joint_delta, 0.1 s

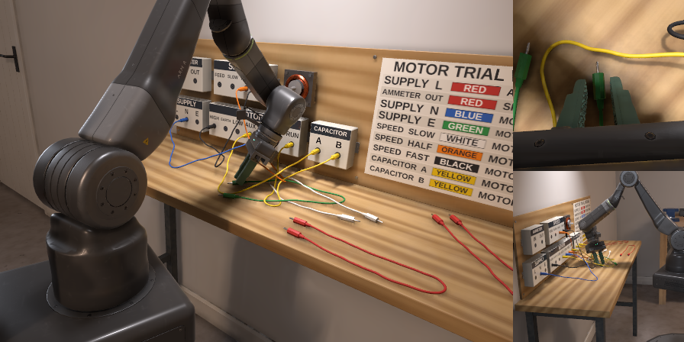R joints -24 46 81 23 75 -141, 456 204 842, -45 22 -86, 44 90 0, 24. Torso joints 396. Base. Camera -32 -545 1187, 55 76 -34, 82 -57 5

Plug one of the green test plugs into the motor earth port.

R498502504501493499500 B500500500
